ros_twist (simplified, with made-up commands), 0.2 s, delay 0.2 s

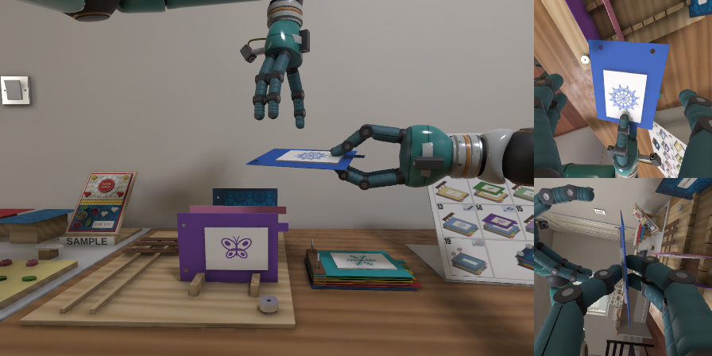R 586 203 215, -22 98 0, 22 5 -97, 0, tips 0 -7 146, 12 9 146, -12 10 147. L 564 294 284, 0 -1 -100, 99 14 0, 126, tips 0 72 145, 12 -72 146, -12 -72 146. Base. Head 36 4. Camera 172 53 213, 81 58 -8, 58 -81 0

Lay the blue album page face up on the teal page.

right_twist: {linear: {x: 0.000, y: 0.000, z: 0.000}, angular: {x: -0.03, y: 0.05, z: 0.00}}
right_gripper: {position: 0.001}
right_thumb: {thumb_x: 0.000, thumb_y: 0.000, thumb_z: 0.000}
right_index: {index_x: 0.000, index_y: 0.000, index_z: 0.000}
right_middle: {middle_x: 0.000, middle_y: 0.000, middle_z: 0.000}
left_twist: {linear: {x: 0.001, y: 0.006, z: -0.066}, angular: {x: 0.00, y: 0.00, z: 0.00}}
left_gripper: {position: 0.126}
left_thumb: {thumb_x: 0.000, thumb_y: 0.000, thumb_z: 0.000}
left_index: {index_x: 0.000, index_y: 0.000, index_z: 0.000}
left_middle: {middle_x: 0.000, middle_y: 0.000, middle_z: 0.000}
cmd_vel: {linear: {x: 0.000, y: 0.000}, angular: {z: 0.00}}
head: {pan: 0.00, tilt: 0.00}
